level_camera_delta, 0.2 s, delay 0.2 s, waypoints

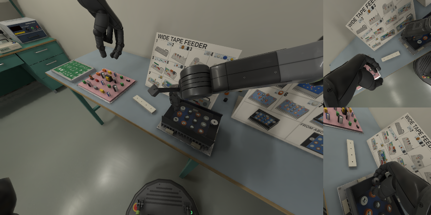R 55 359 310, 1 100 0, -12 0 99, 31, tips 15 24 124, 24 69 125, 6 69 125, -10 40 66, -22 39 59. L -167 151 349, -25 91 -34, -45 -42 -79, 23, tips 15 -28 124, 23 -66 125, 7 -66 126, -10 -41 66, -21 -40 59. Base. Head 4 42. Camera 453, -1 77 64, 100 1 0

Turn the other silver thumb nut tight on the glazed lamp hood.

R502500501500422501499t500500500i500500500m500499500r500500500l500500500 L500500500500500500501t500500500m500500499l500500500 B500501500
